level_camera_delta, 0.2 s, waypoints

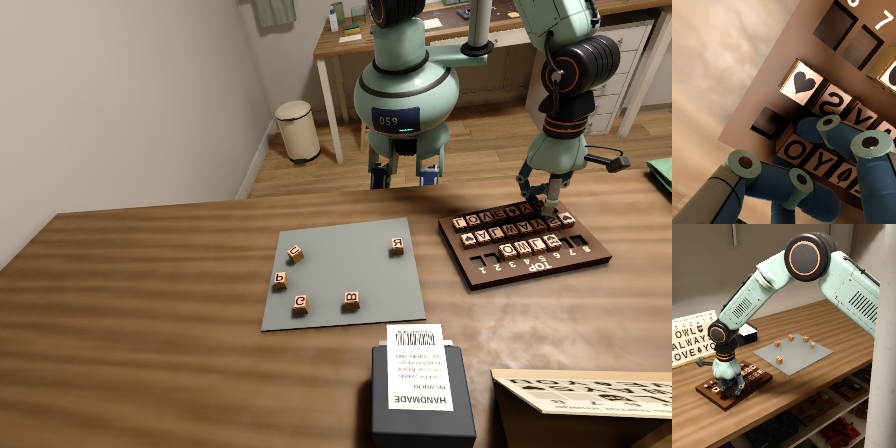R 322 496 511, 0 100 -7, -98 -2 -19, 29, tips 0 28 102, 18 10 146, -17 8 145. Camera 1356, -12 68 72, 98 17 0

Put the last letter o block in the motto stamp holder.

R500500500500500500511t500500499i507504500m491505499
